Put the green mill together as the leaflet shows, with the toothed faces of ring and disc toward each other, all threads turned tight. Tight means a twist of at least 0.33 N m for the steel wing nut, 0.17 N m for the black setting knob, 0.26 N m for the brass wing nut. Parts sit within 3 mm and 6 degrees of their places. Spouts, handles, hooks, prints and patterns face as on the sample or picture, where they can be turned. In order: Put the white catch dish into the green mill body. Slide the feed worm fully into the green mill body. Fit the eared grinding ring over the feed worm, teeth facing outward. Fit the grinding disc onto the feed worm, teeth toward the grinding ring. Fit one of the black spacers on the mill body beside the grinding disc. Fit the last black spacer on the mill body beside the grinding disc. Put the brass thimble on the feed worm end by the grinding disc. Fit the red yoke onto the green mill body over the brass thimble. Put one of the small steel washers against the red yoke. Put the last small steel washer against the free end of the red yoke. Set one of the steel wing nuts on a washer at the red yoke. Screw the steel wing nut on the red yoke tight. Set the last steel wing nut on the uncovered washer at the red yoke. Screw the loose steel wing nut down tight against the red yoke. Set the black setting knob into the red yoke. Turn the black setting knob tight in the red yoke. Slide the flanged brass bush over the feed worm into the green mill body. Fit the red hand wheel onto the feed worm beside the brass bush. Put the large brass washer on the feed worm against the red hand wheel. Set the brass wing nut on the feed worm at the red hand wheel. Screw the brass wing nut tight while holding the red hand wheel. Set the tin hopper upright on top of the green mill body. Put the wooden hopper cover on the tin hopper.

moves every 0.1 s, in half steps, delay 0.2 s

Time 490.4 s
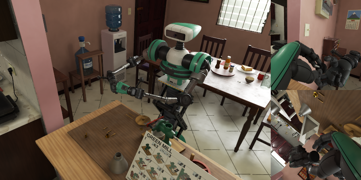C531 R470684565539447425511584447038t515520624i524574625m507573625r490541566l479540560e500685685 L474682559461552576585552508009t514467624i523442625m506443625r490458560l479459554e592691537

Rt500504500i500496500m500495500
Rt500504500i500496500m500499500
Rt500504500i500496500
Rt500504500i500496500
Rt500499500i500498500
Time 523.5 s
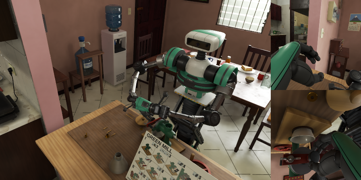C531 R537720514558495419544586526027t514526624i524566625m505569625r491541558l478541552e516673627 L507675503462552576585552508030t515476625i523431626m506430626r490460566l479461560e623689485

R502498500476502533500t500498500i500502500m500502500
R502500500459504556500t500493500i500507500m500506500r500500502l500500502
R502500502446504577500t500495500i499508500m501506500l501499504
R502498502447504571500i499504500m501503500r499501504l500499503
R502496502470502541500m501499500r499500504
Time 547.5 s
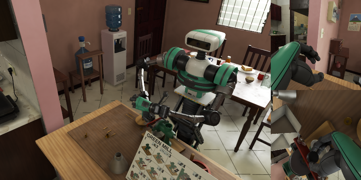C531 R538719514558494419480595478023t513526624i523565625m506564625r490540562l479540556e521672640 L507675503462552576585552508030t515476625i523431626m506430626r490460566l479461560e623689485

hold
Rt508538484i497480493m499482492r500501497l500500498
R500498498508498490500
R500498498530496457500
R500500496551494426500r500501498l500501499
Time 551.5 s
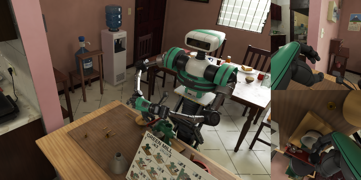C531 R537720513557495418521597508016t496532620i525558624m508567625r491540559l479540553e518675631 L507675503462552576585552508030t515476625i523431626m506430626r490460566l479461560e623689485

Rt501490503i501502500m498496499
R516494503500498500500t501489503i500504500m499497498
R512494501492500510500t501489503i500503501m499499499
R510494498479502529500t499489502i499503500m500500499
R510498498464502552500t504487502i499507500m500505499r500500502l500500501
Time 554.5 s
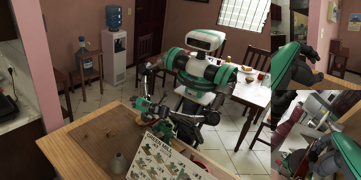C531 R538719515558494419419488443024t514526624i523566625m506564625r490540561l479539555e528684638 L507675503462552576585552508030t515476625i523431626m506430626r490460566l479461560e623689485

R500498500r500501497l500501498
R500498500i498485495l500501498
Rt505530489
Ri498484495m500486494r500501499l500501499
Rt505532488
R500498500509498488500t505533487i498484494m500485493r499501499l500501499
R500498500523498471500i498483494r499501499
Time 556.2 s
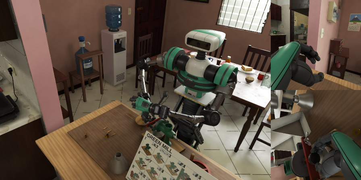C531 R537718514558493419440564452017t498531621i524560624m506566625r490543556l478541551e524673643 L507675503462552576585552508030t515476625i523431626m506430626r490460566l479461560e623689485

R506502504t516516497i498494498m498490496
Rt499500500i499500500m499500500
Rt500499500i500501500m499501500
Rt501498500i500502500m499501500
Rt502497500i499502500m499501500
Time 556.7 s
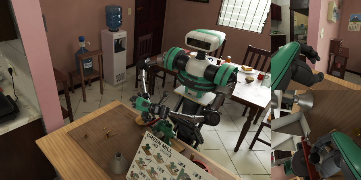C531 R537718514558493419441565452021t496530621i525562624m507568625r490543556l478541551e524673643 L507675503462552576585552508030t515476625i523431626m506430626r490460566l479461560e623689485

Rt501496500i499502500m499502500
R504504502t507490502i500510500m499508499r500499502l500499501
Rt512489503i500514500m500510499r500498506l501498505
Rt513492503i498514501m500506500r500499505l500499504
Rt510497502i499505501m500500501r500499503l501499506
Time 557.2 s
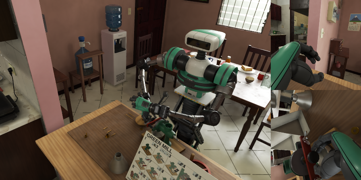C531 R538719514558494419441566453039t504520623i525573624m506576625r490541558l478540552e524673643 L507675503462552576585552508030t515476625i523431626m506430626r490460566l479461560e623689485

Ri499499501r500500502
Rt503500500m500499500r500500502l501499504
Ri500498500r500500502l500500502
Rt501500500r500500502
Rr500500502
Rr500500502
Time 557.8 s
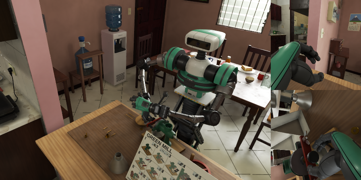C531 R538719514558494419441565453045t514517624i524576626m506577625r490541565l478539559e523673643 L508675503462552576585552508030t515476625i523431626m506430626r490460566l479461560e623689485

hold
R496500506r500499501e482476493
R485500521e470448491
R469500529500500502500
R457500532502496508500
R447502526505490516500t501503500i500496500m500497500
R442502511507486524500t501505500i500495500m500495500
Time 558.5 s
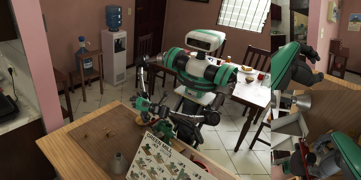C531 R533719519559496420440564452044t514517624i524576626m506577625r490540566l478539559e518663642 L507675503462552576585552508030t515476625i523431626m506430626r490460566l479461560e623689485

R444506495507482530500i500495500m500495500
R447506486508480534500t500504500m500498500
R445504487510480534500t501515497i499492498m500493498r500501498l501500498
R447504486510480534500t500503499i500497499m500497499r500501500l501500500
R447504486510480534500t500498500i500502500m500500501r500500501l500500501
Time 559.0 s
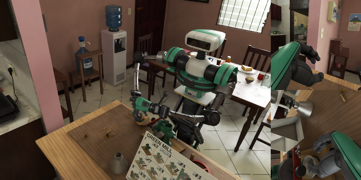C531 R521721520569515429434553447033t515523624i524570625m506572625r490540566l478539559e512652635 L507675503462552576585552508030t515476625i523431626m506430626r490460566l479461560e623689485

R447504486510480534500m500503501
R447504484510480534500i500503501
R449506484509480532500t500498501
R449506486509480532500
R449504486510480534500
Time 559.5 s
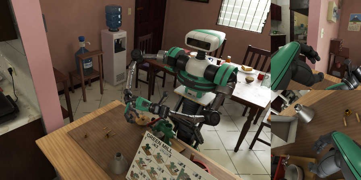C531 R507724517572542444431537438032t515524624i524571625m506571625r490540566l478539560e508644623 L507675503462552576585552508030t515476625i523431626m506430626r490460566l479461560e623689485

R451504486510480534500
R451504486510480534500
R451506486510480534500
R451506486507480532500
R451508486507480532500
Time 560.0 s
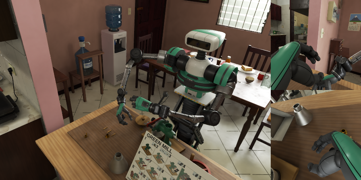C531 R492726514563568463435521427033t515523625i524571626m506571625r490540566l478539560e506639611 L507675503462552576585552508030t515476625i523431626m506430626r490460566l479461560e623689485

R451506486510480534500
R453506486510480534500
R453506486510480534500
R453508488510480534500
R453508488510480534500
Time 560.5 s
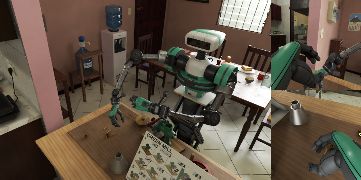C531 R479729511546587480445510417033t515523625i524571626m506571625r490540566l478539560e506639600 L507675503462552576585552508030t515476625i523431626m506430626r490460566l479461560e623689485

R453508488509480532500e505516472
R453508486507480532500e505522476
R451510488508482534500e505522476
R453510488510480534500e507524476
R455508488510482534500e505528478
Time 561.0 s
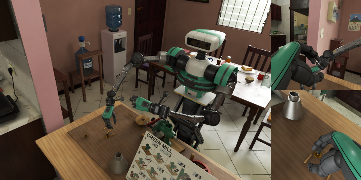C531 R467731508524597492458503409033t515523625i524571626m506571625r490540566l478539560e508643592 L507675503462552576585552508030t515476625i523431626m506430626r490460566l479461560e623689485

R461508490507484528500e507522478
R470504491505488522500e507514480
R484502497503492512500
hold
hold
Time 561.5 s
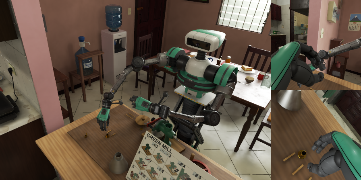C531 R456734506501600500471500404033t515523625i524571626m506571625r490540566l478539560e509648587 L507675503462552576585552508030t515476625i523431626m506430626r490460566l479461560e623689485

R500500500
hold
hold
R508512492
R515526483
R521544479
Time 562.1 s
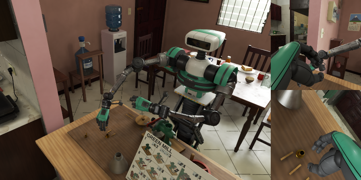C531 R456734505500600500471500404033t515523625i524571626m506571625r490540566l478539560e509649586 L507675503462552576585552508030t515476625i523431626m506430626r490460566l479461560e623689485

R519552479
R513552487
R506538494
R502520500
hold
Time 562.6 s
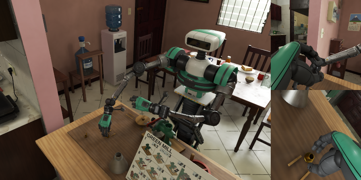C531 R460746501500600500471500404033t515523625i524571626m506571625r490540566l478539560e513658581 L507675503462552576585552508030t515476625i523431626m506430626r490460566l479461560e623689485

hold
hold
Rt500504500i500497500m500498500
Rt500506500i500495500m500495500
Rt500506500i500494500
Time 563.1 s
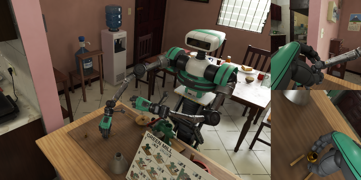C531 R460747501500600500471500404032t515523625i524570626m506570625r490540566l478539560e513659580 L507675503462552576585552508030t515476625i523431626m506430626r490460566l479461560e623689485

Rt500505500i500494500m500495500
Rt500505500i500494500m500495500
Rt500505500i500494500m500495500
R500500500t500505500i500494500m500495500
Rt499500500i500499500m500495500
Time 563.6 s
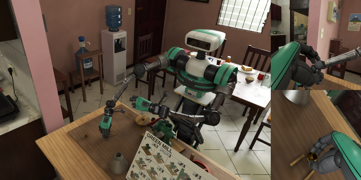C531 R460747501500600500471500404015t515532625i524561626m506562625r490540566l478539560e513659580 L507675503462552576585552508030t515476625i523431626m506430626r490460566l479461560e623689485

Rt500504498i500497499m500499499
Rt501511497i499495498m500498498r500500498l501500498
Rt501513496m500497498r500500497
Rr500500497l501500497
Ri499494498m500495498r500500497
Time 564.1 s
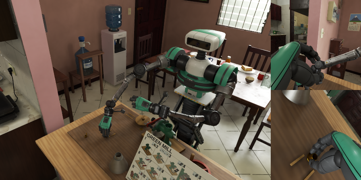C531 R460747501500600500471500404012t515533624i524559626m506561625r490540565l479539558e513659580 L507675503462552576585552508030t515476625i523431626m506430626r490460566l479461560e623689485

Rr500500497l501500497
Rr500500497
Rr500500497l500500498
Rt502511497r500500497l500500498
R500498500t502512497i498493498l500500498
R500490500m499494498r500501498l500501498
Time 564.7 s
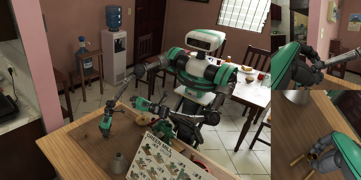C531 R460747501500600500471500404012t515534624i524559626m507561625r490540560l479539554e513659580 L507675503462552576585552508030t515476625i523431626m506430626r490460566l479461560e623689485

R500482500t502512496
R500478500t502513496l500501499
R500476500r499501499l500501499
R502472498
R500464498t501513496i499492497r500501499l500501499
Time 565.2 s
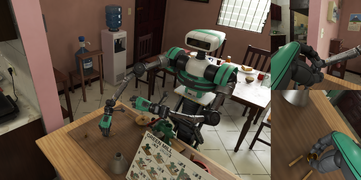C531 R460743501500600500471500404011t516534624i524560626m506561625r490541557l479541552e512655582 L507675503462552576585552508030t515476625i523431626m506430626r490460566l479461560e623689485

R502460500r500501499
R500460502t501514495r500502499
R502474500m500494497
hold
hold
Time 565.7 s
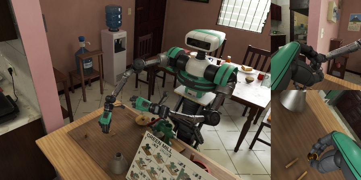C531 R460734501500600500471500404011t516534624i524559625m506561625r490543556l478542551e510648584 L508675503462552576585552508030t515476625i523431626m506430626r490460566l479461560e623689485

hold
hold
R504492502494504498500 L512496493502498506500t500501500i500498500m500499500e518506493
R510482502488506495500 L525494485503494514500t500507500i500492500m500493500e535514488
R516472501479510489500 L541492476505490522500t500508500i500491500m500492500e550530498
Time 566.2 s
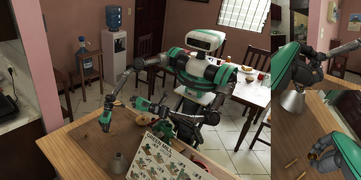C531 R460734501501600497470498405011t516534624i524559625m506560625r490543556l478542551e510647585 L509674502459550576584554509032t514477625i524430626m506430626r490460566l479461560e624689485

R522464501473514485500 L553490472507490528500i500494500e555544513
R524460503471516485500 L558490465509488532500e555550527
R526462503469516483500 L558490465510488534500
R526460503469514483500 L558488463510486534500
R524462503469514483500 L560490463510486534500
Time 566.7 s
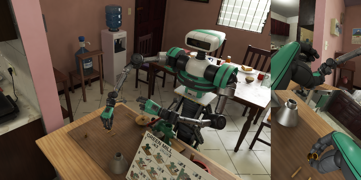C531 R467725501512595473457480412011t516534624i524559625m506560625r490543556l478542551e507644599 L522671494440533573566573521046t514484625i524422626m506422626r490460566l479461560e638699488

R526460501471516483500 L560490465510488534500e534536548
R526462503471518481500 L558490465510488534500e532528539
R528460501471518479500 L558488465512488535500e530524535
R528460503473518479500 L558490463512488535500e526520533
R530456501475518479500 L556488465510488536500e514518539
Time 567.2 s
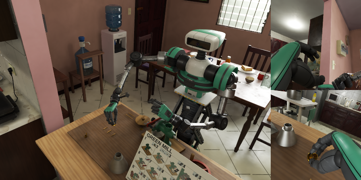C531 R474714500521582447440468427011t516534624i524559625m506560625r490543556l478542551e507648614 L537668485426507567538586534047t514484625i524422626m506422626r490460566l479461560e648708499

R532456501477520477500t500513496i498492497 L553484468510486534500
R532456499479522475500 L539472476510488534500
R532454499483522475500 L517458485507490532500
R532454499485520475500 L482444505505492524500
R534454498485520473500 L455436520505496512500
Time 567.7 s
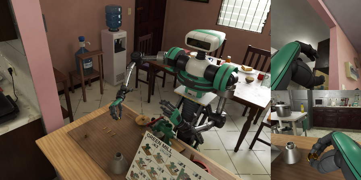C531 R481703499524568430423470444011t515534624i524559625m506560625r490543556l478542551e508649623 L546661478421482558511590542047t514484625i524422626m506422626r490460566l479461560e647712510

R536456498487520471500 L451444526
R536450496491520468500 L463460520
R538448496492516466500 L480480511
R542444494494514466500
R542444496496512466500
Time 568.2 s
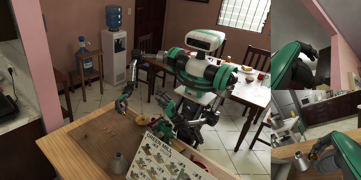C531 R491690498527553419409488461011t515534624i524559625m506560625r490543556l478542551e509645628 L536649482421477557506590544047t514484625i524422626m506422626r490460566l479461560e637710511

R542442496498510464500
R542440494500506462500
R544440494502500462500
R544436492504496464500
R546434492506492464500
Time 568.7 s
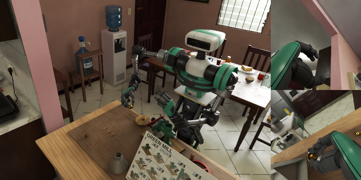C531 R502674497536542417407518468011t515534624i524559625m506560625r490543556l478542551e510637629 L536649482421477556506590544047t514484625i524422626m506422626r490460566l479461560e637710511

R548430492506486464500
R548432492506482466500
R546430492505476470500
R546430492505472474500
R544434492505470476500
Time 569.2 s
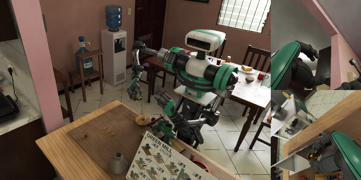C531 R515655495559531426423547458011t515534624i524559625m506560625r490543556l478542551e510628627 L536649482421477556506590544047t514484625i524422626m506422626r490460566l479461560e637710511

R542438490503470478500
R534450492501476482500
R526464495501482486500
R514480499
R504492500500496498500
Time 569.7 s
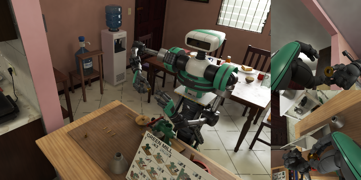C531 R524642494577523441441559445011t515534624i524559625m506560625r490543556l478542551e509627622 L536649482421477556506589544047t514484625i524422626m506422626r490460566l479461560e637710511

hold
hold
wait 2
R500502500
Rt502514496
hold
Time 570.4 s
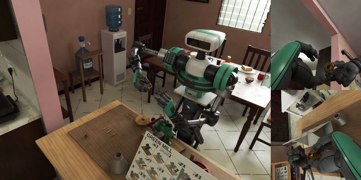C531 R525641494578522441441559445011t515534624i524559625m506560625r490543556l478542551e509627621 L536649482421477556506590544047t514484625i524422626m506422626r490460566l479461560e637710511

hold
L495494512
L487488525498500502500e496500502
Re502492502 L476484537e494498498
R500500502 L470482539e492496494
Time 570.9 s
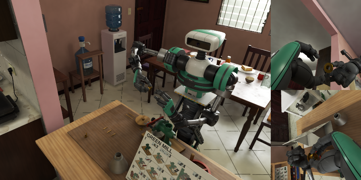C531 R524642494578522441441559445011t515534624i524559625m506560625r490543556l478542551e509627621 L535648486421477557505590544047t514484625i524422626m506422626r490460566l479461560e637710511

L472486533e492494494
L477492521e492494494
L486496509e496496496
Le498500498
hold
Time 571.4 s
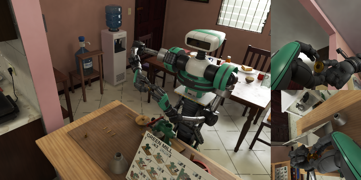C531 R524642494578522441441559445011t515534624i524559625m506560625r490543556l478542551e509626622 L529645491421477557505590543047t514484625i524422626m506422626r490460566l479461560e634708510

hold
Lt501494500i500503500m500504500
Lt501492500i500506500m500506500
Lm500506500
Lt500494500i500506500m500506500
Lt500495500i500506500m500506500
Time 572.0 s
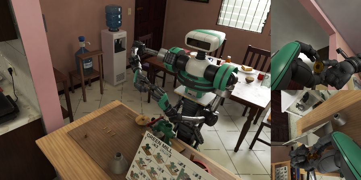C531 R524642494578522441441559445011t515534624i524559625m506560625r490543556l478542551e509626622 L529645491421477557505590543036t515478625i524427626m506427626r490460566l479461560e634709510

Lt500495500i500506500m500506500
Lt500500499i500506500m500506500
Lt500498499i500502499m500502499
Lt500492498i500503499m500503498l500500499
L500500502t501485497i499504499m500505498r500500497l500500497
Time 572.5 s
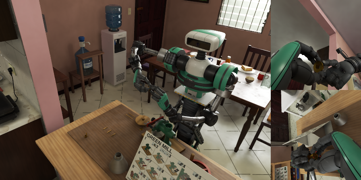C531 R524642494578523441441559445011t515534624i524559625m506560625r490543556l478542551e509627622 L529645491421477557505590543026t515475625i524434626m506434626r490460566l479461560e634709510

Lt501483495i499507498m500507497l501500497
Lt502484496r500500497
Lt502486496i499508498m499508497r500500497l501499498
Li499508498l500500498
Lr500500497l500500498
